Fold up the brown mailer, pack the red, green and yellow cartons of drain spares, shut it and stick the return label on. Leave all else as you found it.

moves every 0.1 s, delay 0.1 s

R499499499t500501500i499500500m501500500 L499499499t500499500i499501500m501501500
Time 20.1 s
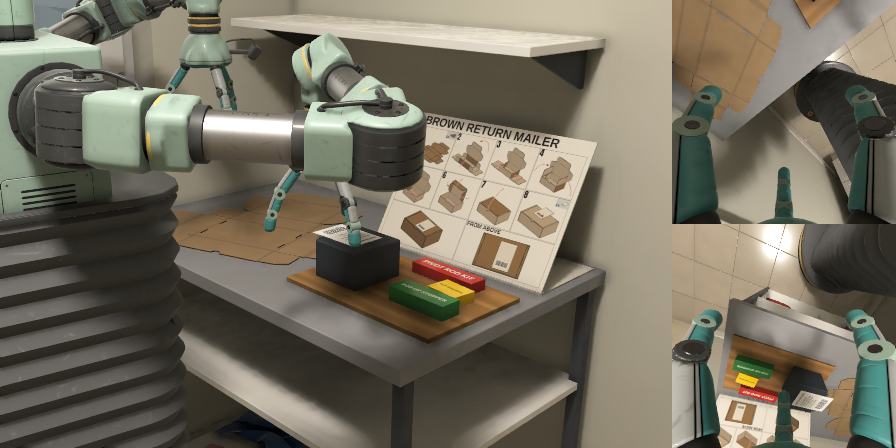C519 R495600538500600500444500583142t500418647i571541647m429541647e512554471 L439574621500600500556500417142t500582647i571459647m429459647e383531660

R499494499t500509500i492496500m508496500 L499494499t500491500i492505500m508505500
R499487499t500512500i490494500m510494500 L499487499t500488500i490506500m510506500
R499485500t500511500i491494500m509494500 L499485499t500489500i490506500m510505500
R499489500t500508499i491495499m509495499 Lt500492500i491505500m509505500
Rt500506500i491495500m509495500 L499495499t500494500i490505500m510505500
Rt500505500i491495500m509495500 Lt500495500i490505500m510506500
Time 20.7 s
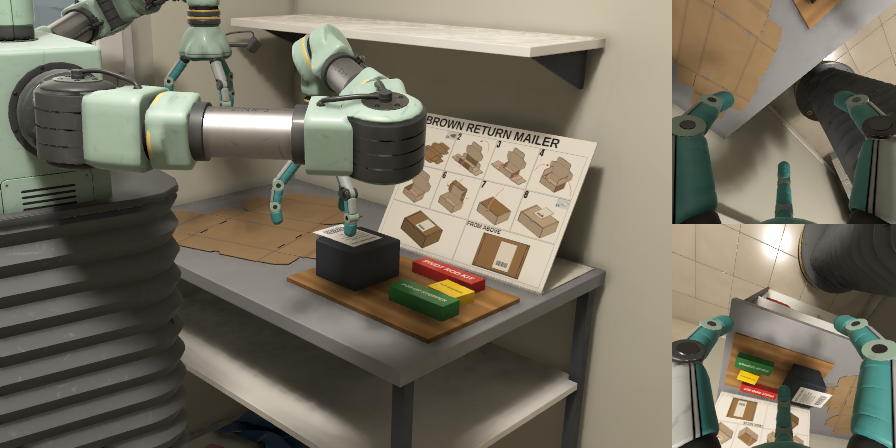C519 R495596538500600500444500583120t500432647i559534647m441534647e512552472 L439570621500600500556500417121t500569647i559466647m441466647e383528660

Rt500506500i490494500m510494500 Lt500495500i490505500m509506500
Rt500507500i490494500m510494500 Lt500493500i490506500m510506500
Rt500508500i490494500m510494500 Lt500492500i490506500m510506500
Rt500508500i490494500m510494500 Lt500492500i490506500m510506500
R498498499t500508500i490494500m510494500 L498498499t500492500i490506500m510506500
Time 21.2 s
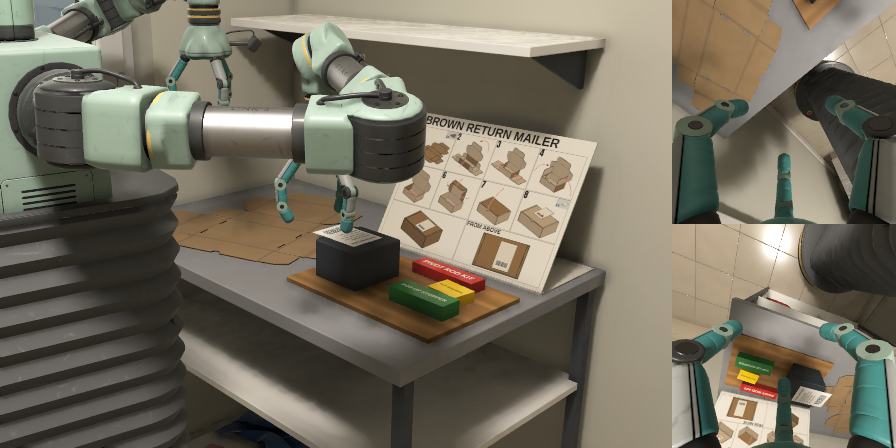C519 R495596538500600500444500583091t500442647i544526647m455526647e512551472 L439570621500600500556500417091t500559647i544474647m456475647e383528659

Rt500508500i490494500m510494500 Lt500492500i490506500m511506500
R498498499t500508500i489494500m511494500 L498498499t500491500i490506500m511506500
Rt500511500i490494500m510494500 Lt500489500i491506500m510505500
Rt500512500i495497500m505497500 Lt500488500i495503500m505503500
Rt500512500i496498500m504498500 Lt500488500i496502500m503502500
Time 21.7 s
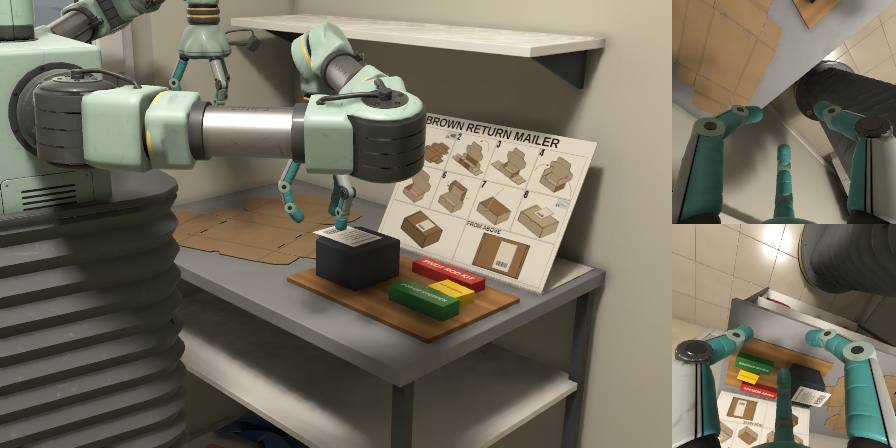C519 R495596538500600500444500583060t500454647i530517647m470517647e512551472 L439570621500600500556500417060t500545647i530483647m471483647e383528659

Rt500506500 Lt500494499i498501499m502501499
Rt500506498i489494496m511494496 Lt500493498i489506497m510506497
R499496499t500505500i499500500m501500500 L499496499t500497500i499501500m501501500
R499491499t500508498i492495497m508495497e500492501 L499491499t500492498i491505497m509505497e501493500
R499484499t500501501i505502502m495502502e500486501 L499484499t500499501i504498501m496497501e501486500
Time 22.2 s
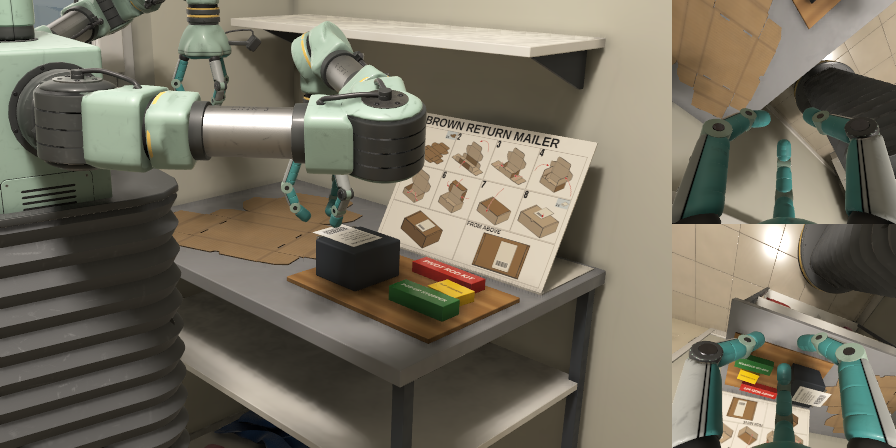C519 R495596538500600500444500583038t500468646i521513645m479513645e512551472 L439570621500600500556500417039t500532646i522487645m478487645e383528659

R499481499t500500501i504502501m496502501e500483501 L499481499t500499501i504498501e501483500
R499486499e500487501 L499486499t500501501e501487500
Le502494500
L499498500
hold
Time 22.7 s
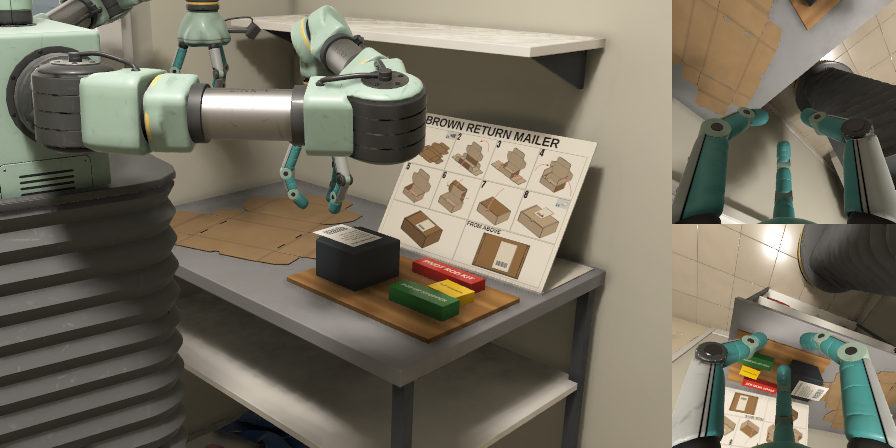C519 R495590538500600500444500583043t500470647i526515646m474515646e512546471 L439564621500600500556500417043t500530647i525485647m475485646e383522659

hold
hold
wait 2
L499500498499500500500
L500502496498500500500
L502504493496501501500
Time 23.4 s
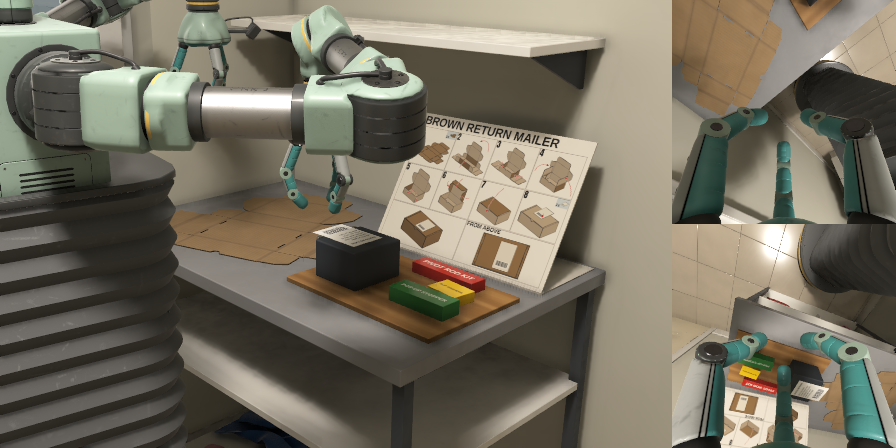C519 R495590538500600500444500583044t500470647i526515647m474515647e512546471 L439564621500600500556500417044t500530646i526485647m474485646e383523659

R499499500 L503506491494501501500
L504508488491501502500e506510501
L504510485489501502500e506512501
L505511482487501502500e507514501
L506513479485501502500e508518501
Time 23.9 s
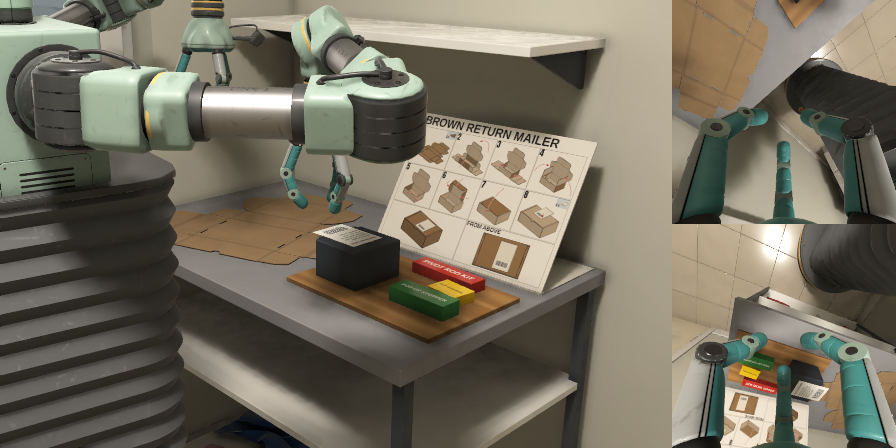C519 R495590538500600500444500583044t500470647i526515647m474515647e512546472 L441567617498599490555493417044t500530646i526485647m474485646e385526660

L507513476483500503500e509521501
L508514474481499503500e509524501
L509514471478498504500e511527500
L511513468476497504500e510529500
L512512466473496504500e510532499
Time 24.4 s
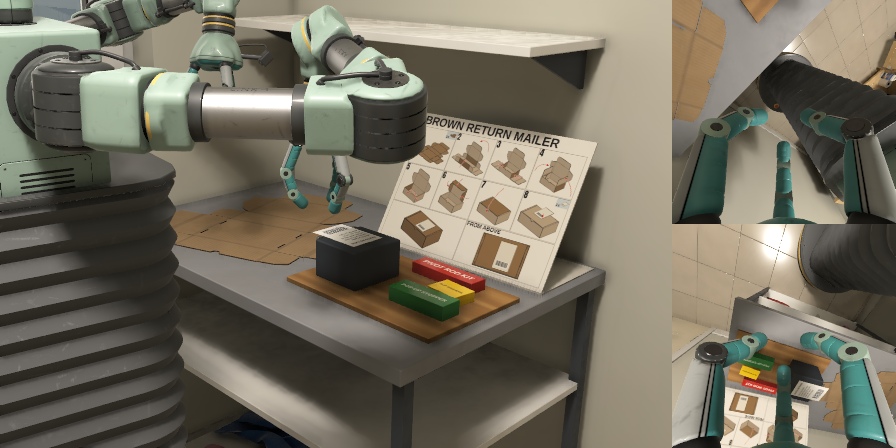C519 R495590538500600500444500583044t500470647i526515647m474515647e512546472 L444573606494594465556475421044t500530646i526485647m474485646e388535660

L514510464471494505500e509534499
L515507464469492506500e507538498
L518504465468489507500e508540496
L522502467466487508500e506543495
L526501470465484509500e503545494
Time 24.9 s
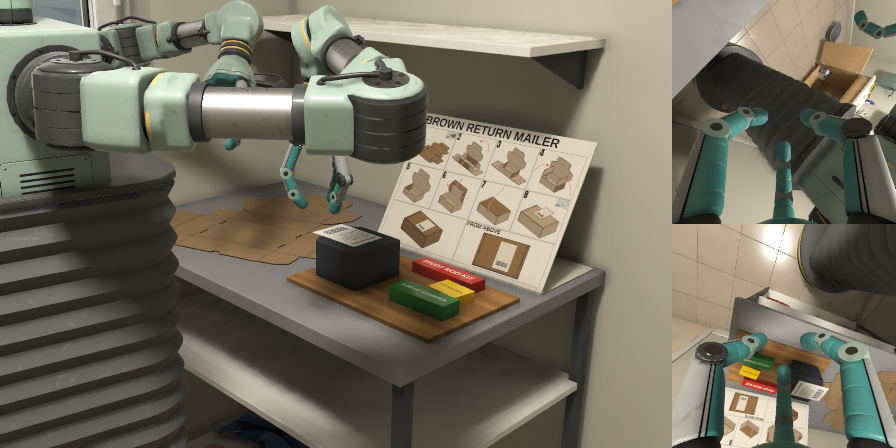C519 R495590538500600500444500583044t500470647i526515647m474515647e512546472 L450577590492571430565450443044t500530646i526485647m474485646e392549660

L530499474463481511500e502547492
L535499481462478513500e500549490
L539501488461476516500e498551488
L544505498461473518500e495553486
L547512508461471521500e492555483
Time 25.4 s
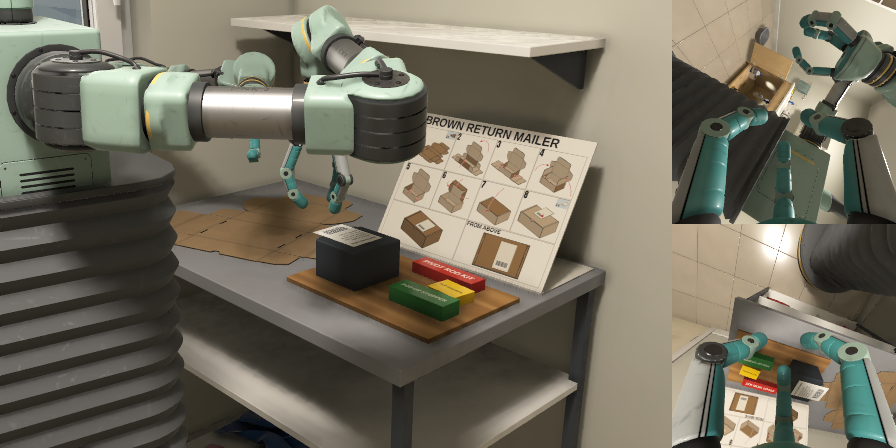C519 R495590538500600500444500583044t500470647i526515647m474515647e512546472 L465576580508524403583445493044t500530646i526485647m474485646e393568656

L550520518461468524500e489554481
L553526526463467525500e489550479
L555521530468467522500e494541480
L556509530475468516500e502530482
L556496530481469512500e508520484
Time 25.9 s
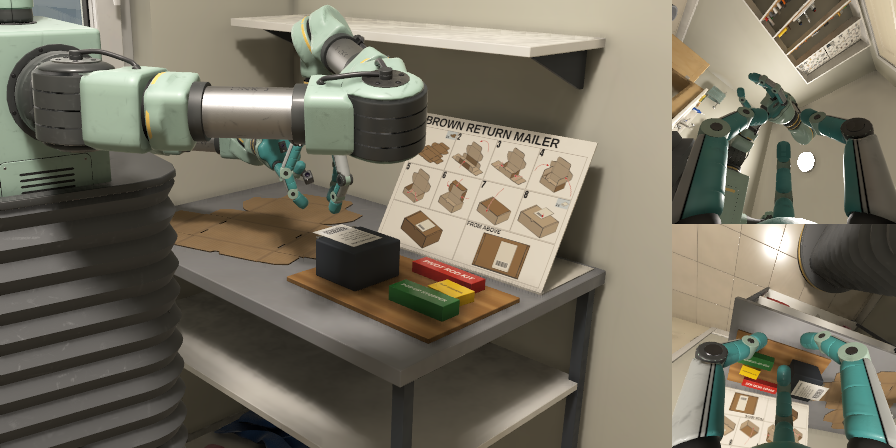C519 R495590538500600500444500583044t500470647i526515647m474515647e512546471 L488583587550482415584486552044t500530646i526485647m474485646e389589649

L554492531484470511500e512514486
L550493533484471512500e513512486
L546500534484472514500
L541506535484473516500
L536511534485474517500
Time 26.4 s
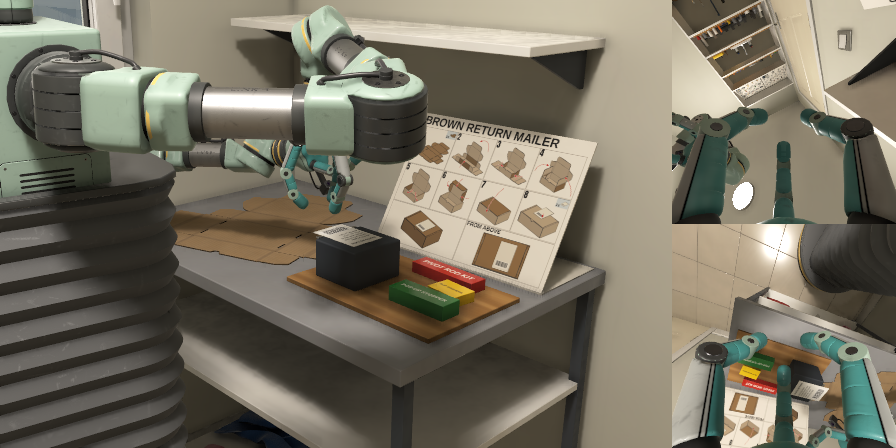C519 R495590538500600500444500583044t500470647i526515647m474515647e512546472 L511582602583476450554518582044t500530646i526485647m474485646e392596643

L529512533487476518500
L523506529491477516500e514505488
L518497526495479514500e515501490
L513490524498480513500e516500491
L508487523500482513500e516497493
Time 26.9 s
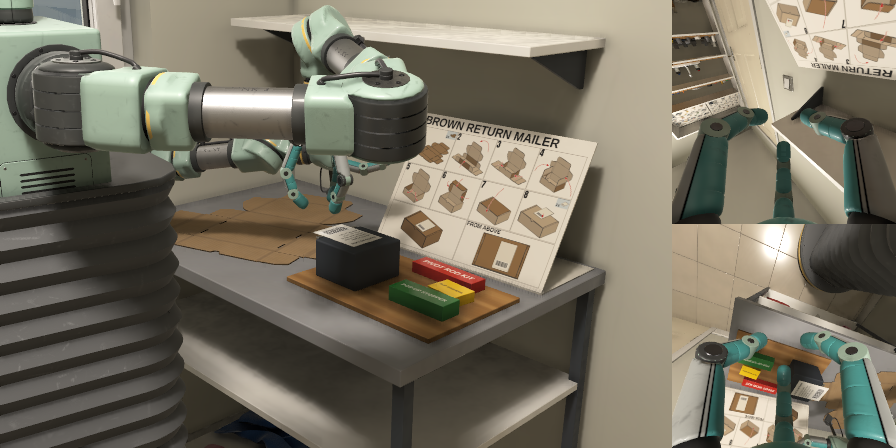C519 R495590538500600500444500583044t500470647i526515647m474515647e512546472 L525587617599493485516541590044t500530646i526485647m474485646e397599638

L504487522500482513500
L500488521500483513500
L497489521500484513500e515496493
L493490520501485513500e514496493
L490491518501486513500e514497493
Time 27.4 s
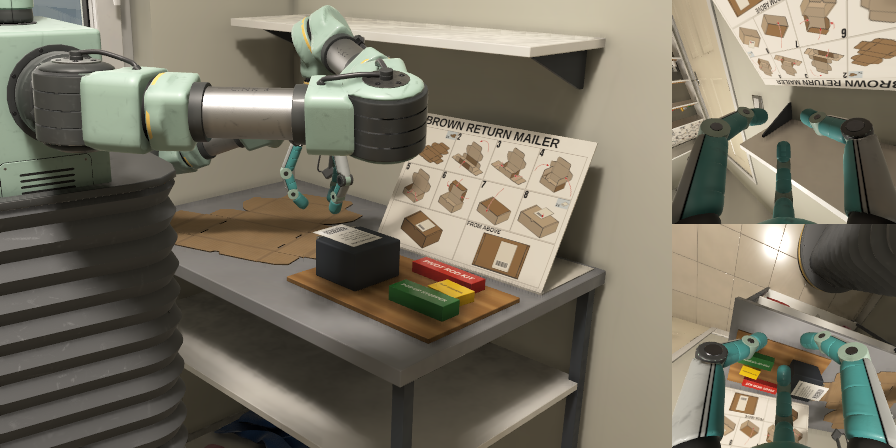C519 R495590538500600500444500583044t500470647i526515647m474515647e512546472 L527583627599512511486542589044t500530646i526485647m474485646e403598635

L487491517501486513500e514495494
L485491516501487513500e514495494
L483491515502488513500e513495493
L481492514502489512500e513496493
L480491513502489512500e512496493
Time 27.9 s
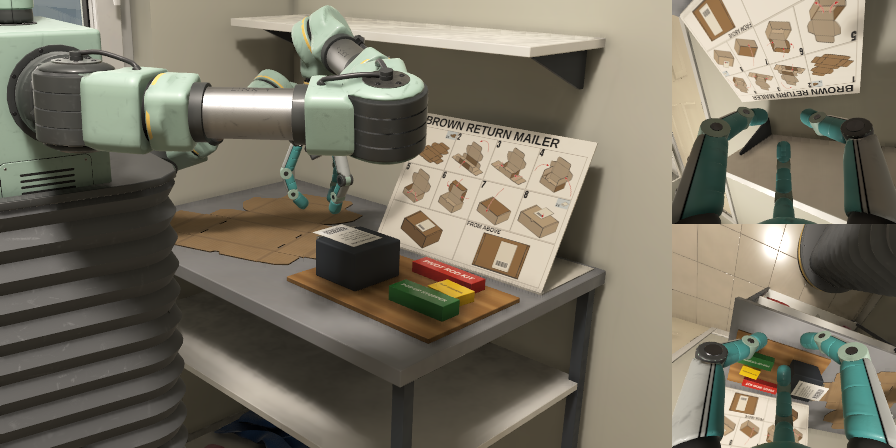C519 R495590538500600500444500583044t500470647i526515647m474515647e512546472 L522581635591529529461536585044t500530646i526485647m474485646e408597633

L480492515501488511500e513497492
L482494517498487510500e517499486
L486502521492484508500e520504477
L490511523486482507500e522508469
L491521521482481507500e522509465
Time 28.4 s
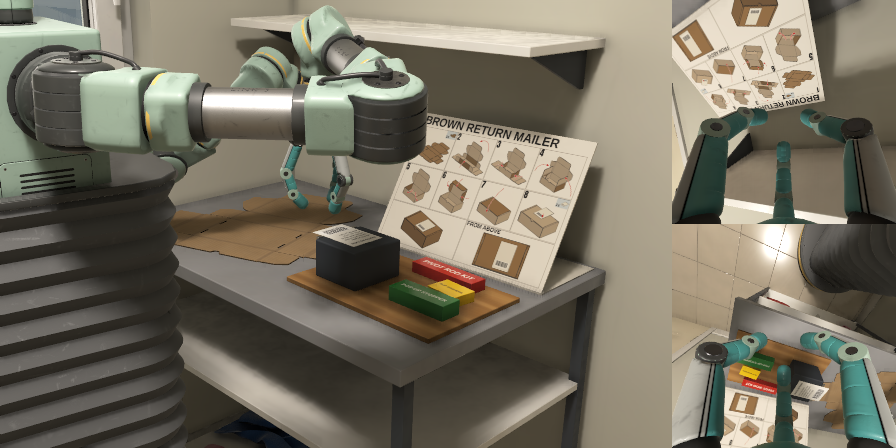C519 R495590538500600500444500583044t500470647i526515647m474515647e512546472 L514579642579543544442530576044t500530646i526485647m474485646e414597628

L490528517481482507500e520510464
L489533511482483507500e518509466
L488535507483485508500e516508467
L487536503484487509500e514506470
L487536499484489509500e512504472
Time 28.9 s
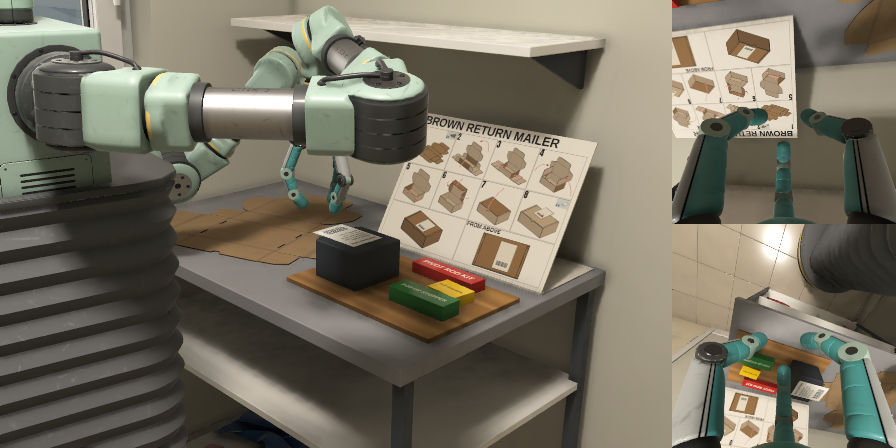C519 R495590538500600500444500583044t500470647i526515647m474515647e512546472 L510591649562563547422539549044t500530646i526485647m474485646e422601614

L487535496485490509500e510503475
L488533493487491508500e509503477
L488530492488493508500e508502480
L489526491490494507500e507501483
L490523492491496506500e505500486
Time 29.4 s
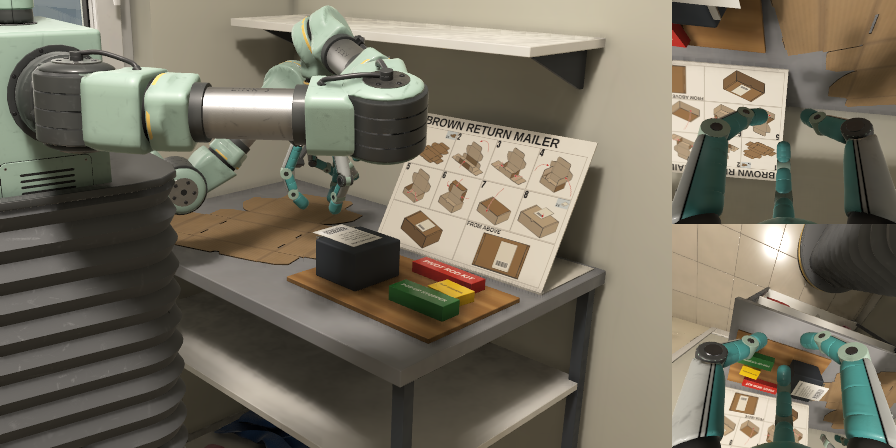C519 R495590538500600500444500583044t500470647i526515647m474515647e512546472 L505607647547579540412537529044t500530646i526485647m474485646e426603602

L492519492493497505500
L493515493494497504500
L494509495496498503500
L496505497
L497502498499500501500
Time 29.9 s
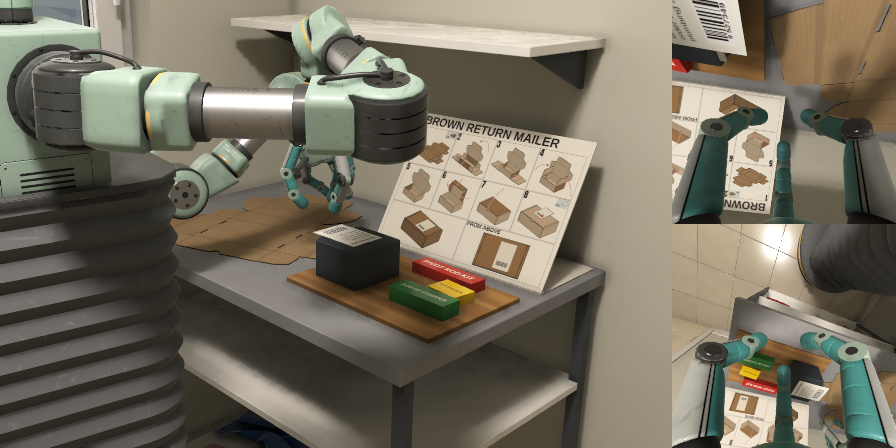C519 R495590538500600500444500583044t500470647i526515647m474515647e512546472 L502615644539586533408534520044t500530646i526485647m474485646e427604597

hold
hold
L499498500
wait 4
L498498501
hold
hold
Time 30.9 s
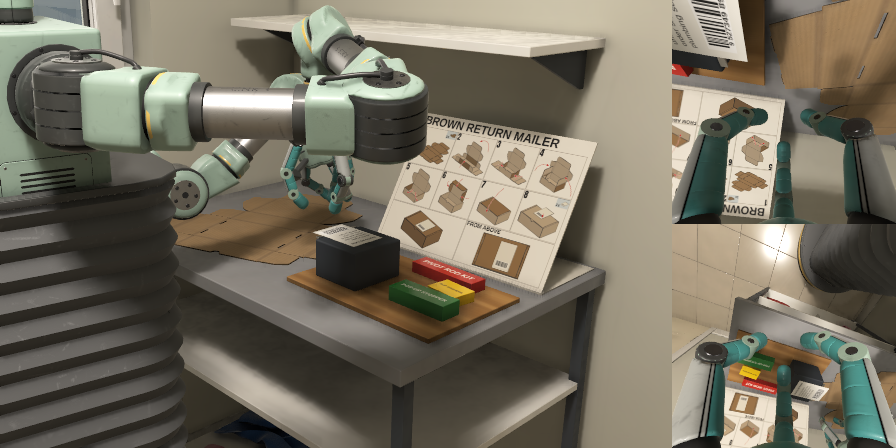C519 R495590538500600500444500583044t500470647i526515647m474515647e512546472 L502616644538587533408533520044t500530646i526485647m474485646e427604597

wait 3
R498499502501499500500
R498499504502498501500
R497500507503496502500
R497500510504495503500
R496500513505493503500
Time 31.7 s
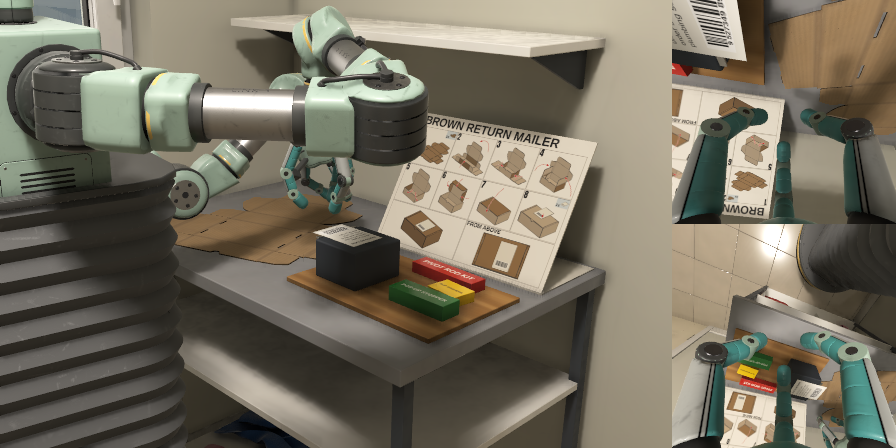C519 R495590539499600502443498582044t500470647i526515647m474515647e512546472 L501616644538587533408533520044t500530646i526485647m474485646e427604597

R496501516507491504500
R495501520508490505500
R495500523510489505500e500510506
R493500526512488506500e500510506
R493499529515486506500e500511503
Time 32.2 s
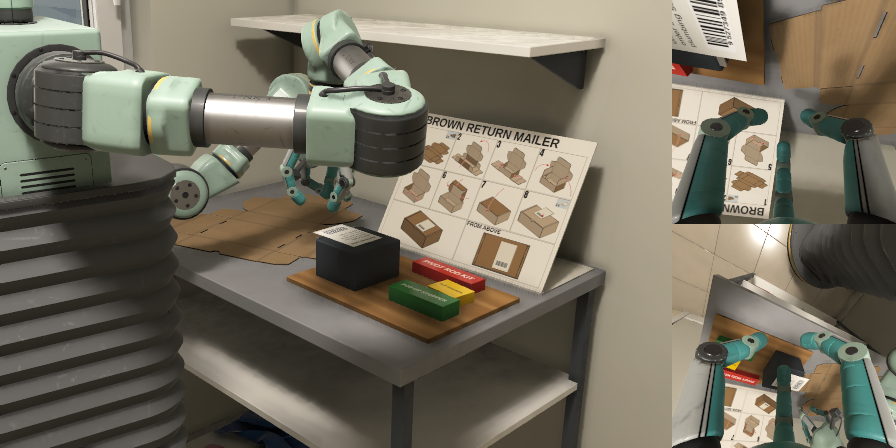C519 R493591546492599511433486573044t500470647i526515647m474515647e512550473 L501616644538587533408533520044t500530646i526485647m474485646e427604597

R493498532517486507500
R493496534519485507500
R493494537521485507500e498520507
R493492539523486507500e498518505
R494489541525487507500
